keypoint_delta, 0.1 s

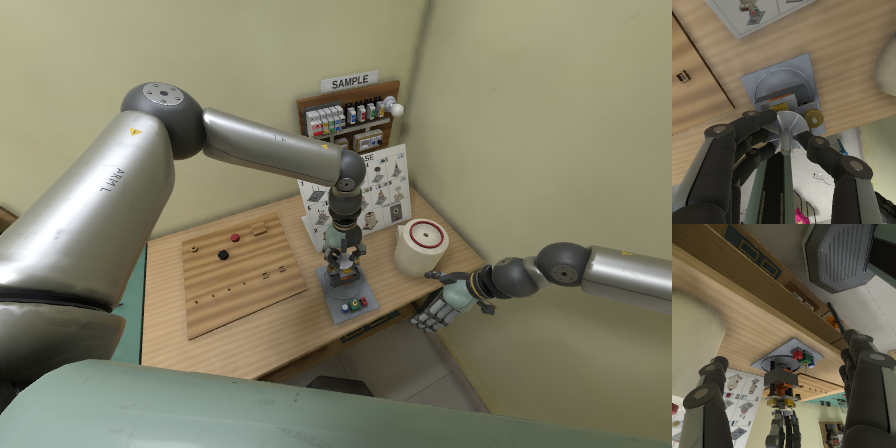R 243 625 244, -44 88 17, -36 -1 -93, 126, tips 0 -76 145, 23 74 147, 0 74 147, -23 74 146. L 21 594 353, 1 100 -5, 100 -1 -4, 32, tips 0 25 144, 23 -17 146, 0 -25 145, -23 -17 147. Base. Head 7 51. Camera 1571, 0 78 63, 100 0 0

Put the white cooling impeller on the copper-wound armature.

R500500500500499500500499500t500500500i500500500m500501500r500499500 L499501501496500499505500499t500501500i500492500m500497501r500491500 B500500500
